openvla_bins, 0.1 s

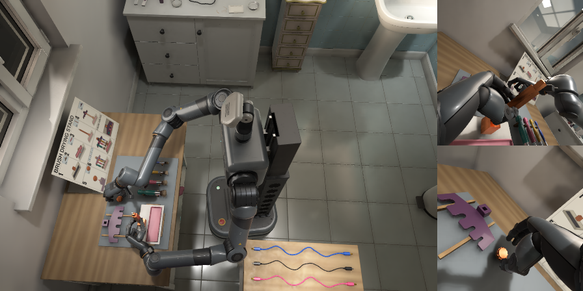R -504 257 1591, 1 44 90, -98 19 -9, 42, tips 17 18 123, 26 76 125, 6 76 125, -13 40 67. L -375 349 1471, 3 -84 54, 100 1 -4, 13, tips 17 -31 123, 25 -60 125, 6 -60 124, -14 -43 56. Base. Camera 1597, -1 -44 -90

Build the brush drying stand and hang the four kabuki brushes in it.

128 128 128 128 128 128 111 128 128 128 128 128 128 128 128 128 128 128 128 128 128 128 128 128 128 0 128 128 128 128 128 128 128 128 128 128 128 128 128 128 128
